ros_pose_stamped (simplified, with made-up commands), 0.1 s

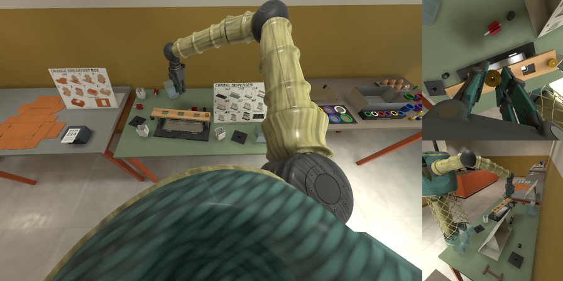R 867 -315 1037, -1 0 -100, -98 -20 1, 24. Base. Head -34 57. Camera 108 -40 1635, 45 -30 -84, -56 -83 0
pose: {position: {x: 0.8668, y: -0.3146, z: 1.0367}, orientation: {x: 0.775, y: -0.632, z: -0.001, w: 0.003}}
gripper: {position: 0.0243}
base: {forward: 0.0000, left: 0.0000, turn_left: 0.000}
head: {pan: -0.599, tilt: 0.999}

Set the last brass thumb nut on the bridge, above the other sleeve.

pose: {position: {x: 0.8797, y: -0.2754, z: 1.0192}, orientation: {x: 0.869, y: -0.495, z: 0.003, w: -0.002}}
gripper: {position: 0.0143}
base: {forward: -0.0001, left: 0.0000, turn_left: 0.000}
head: {pan: -0.597, tilt: 0.999}
